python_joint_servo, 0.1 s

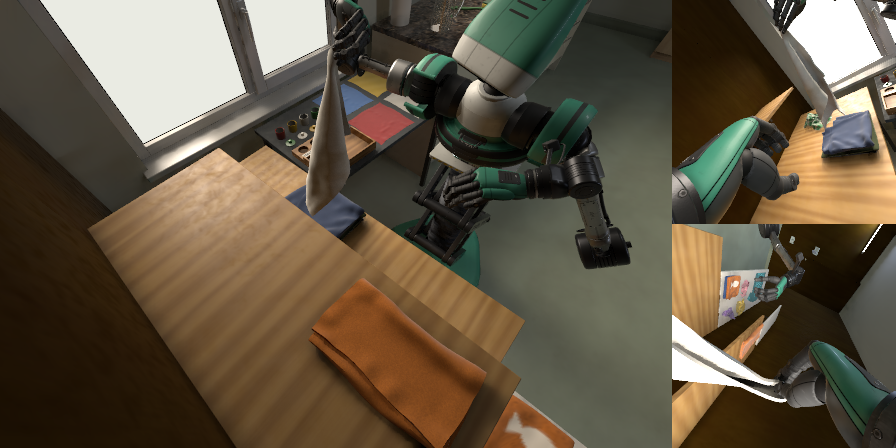R joints 114 79 -48 110 123 -63 -82, 436 -243 615, 95 17 -27, -18 98 -1, 0, tips 16 41 124, 22 52 126, 6 49 125, -12 47 122, -28 49 109. L joints 52 47 -6 127 92 -78 -2, 427 117 396, 24 -42 -88, -44 76 -48, 41, tips 15 -19 124, 21 -75 125, 4 -75 125, -13 -76 122, -28 -78 109. Torso joints 224. Base. Camera 931 244 949, -39 -43 -81, -69 73 -6
right.servo_j([1.992, 1.384, -0.845, 1.913, 2.151, -1.102, -1.434])
right.gripper.move(0.000)
right.move_thumb(0.016, 0.041, 0.124)
right.move_index(0.022, 0.052, 0.126)
right.move_middle(0.006, 0.049, 0.125)
right.move_ring(-0.012, 0.047, 0.122)
right.move_little(-0.028, 0.049, 0.109)
left.servo_j([0.909, 0.818, -0.106, 2.220, 1.606, -1.353, -0.042])
left.gripper.move(0.041)
left.move_thumb(0.015, -0.019, 0.124)
left.move_index(0.021, -0.075, 0.125)
left.move_middle(0.004, -0.075, 0.125)
left.move_ring(-0.013, -0.076, 0.122)
left.move_little(-0.028, -0.078, 0.109)
torso.move(0.224)
base.move(0.000, 0.000, 0.000)

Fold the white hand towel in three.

right.servo_j([1.991, 1.381, -0.847, 1.909, 2.150, -1.103, -1.437])
right.move_thumb(0.022, 0.085, 0.096)
right.move_index(0.018, 0.025, 0.112)
right.move_middle(0.005, 0.037, 0.119)
right.move_little(-0.027, 0.049, 0.109)
left.servo_j([0.910, 0.816, -0.109, 2.216, 1.604, -1.353, -0.044])
left.move_thumb(0.015, -0.018, 0.124)
base.move(-0.047, 0.019, 0.000)
